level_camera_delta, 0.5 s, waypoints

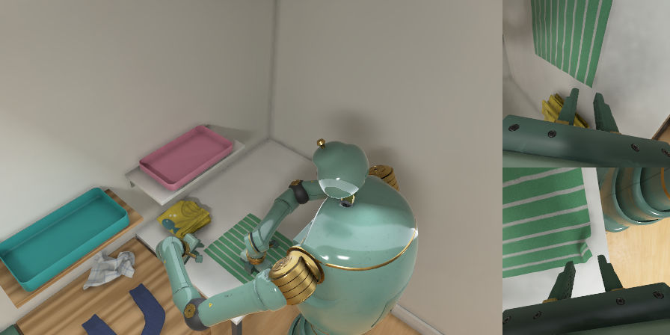R 30 1261 790, 0 100 0, 75 0 -66, 38. L -194 1266 914, 37 75 55, -55 65 -52, 26. Base. Camera 2106, 1 67 74, 100 -1 0

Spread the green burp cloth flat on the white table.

R501485505500500500500 L500486500500500500500 B500500500
